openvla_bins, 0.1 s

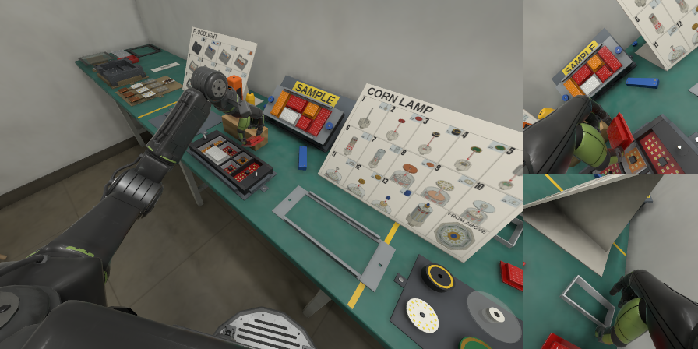R 687 122 537, 16 55 82, -60 -60 52, 38, tips 15 10 125, 15 83 126, 6 43 74, -10 40 66, -22 39 60. L -31 -119 642, 0 67 74, -74 50 -45, 25, tips 14 -18 124, 14 -72 125, 6 -45 63, -10 -43 56, -22 -41 51. Base. Head 12 48. Camera 509, 0 -67 -75

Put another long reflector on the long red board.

127 131 131 128 128 128 101 128 128 128 128 128 128 128 128 128 128 128 128 128 128 128 128 128 128 128 128 128 27 128 128 128 128 128 128 128 128 128 128 128 128 128 128 128 128 128 128 128 128
